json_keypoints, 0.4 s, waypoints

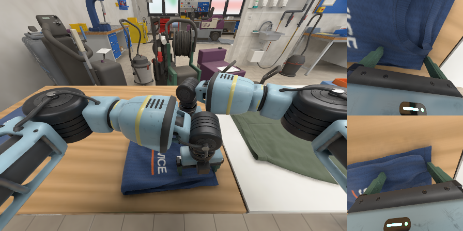R 572 -61 25, 0 -4 -100, 7 -100 4, 110. L 390 -83 24, 1 -6 -100, 7 -100 6, 110. Base. Head 0 42. Camera 217 0 436, 74 0 -67, 0 -100 0
{"right": {"points": [572.3, -55.7, 145.2, 567.2, 3.8, 22.5, 576.2, -125.8, 28.2]}, "left": {"points": [389.5, -76.2, 144.2, 394.8, -148.0, 28.2, 385.5, -18.6, 20.5]}, "base": [0.0, 0.0, 0.000], "head": [-0.001, 0.733]}

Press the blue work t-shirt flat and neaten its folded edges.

{"right": {"points": [572.6, -55.9, 149.2, 568.2, 2.9, 26.1, 577.3, -126.7, 32.6]}, "left": {"points": [390.8, -74.9, 152.7, 395.6, -147.9, 37.4, 386.4, -18.5, 28.5]}, "base": [0.0, -0.2, 0.000], "head": [-0.008, 0.736]}
